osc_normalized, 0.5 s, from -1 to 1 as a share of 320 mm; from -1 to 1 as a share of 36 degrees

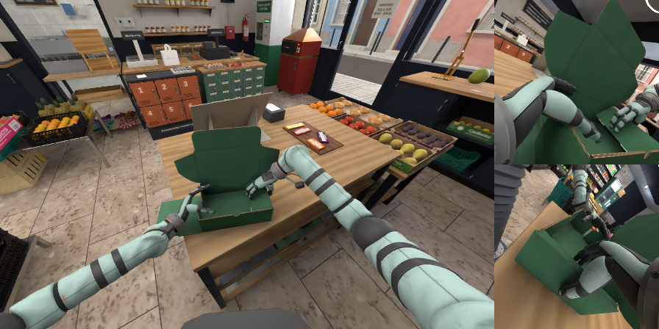R 502 -78 907, -2 11 -99, -12 99 11, 56, tips 13 5 104, 18 73 105, 3 73 105. L 480 101 935, 24 -97 -10, -95 -21 -21, 81, tips 15 10 103, 18 -89 104, 3 -89 105. Base. Camera 121 -5 1417, 74 -5 -67, -6 -100 1

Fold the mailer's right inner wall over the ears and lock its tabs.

[0.001, 0.002, -0.020, -0.076, -0.007, 0.002, -0.36, 0.000, 0.000, 0.000, -0.003, -0.003, 0.000, 0.000, -0.003, 0.002, 0.001, 0.000, 0.000, 0.000, 0.000, 0.000, -1.00, -0.001, 0.001, 0.002, 0.000, 0.000, 0.000, 0.000, -0.003, 0.000, 0.000, 0.000, 0.000]
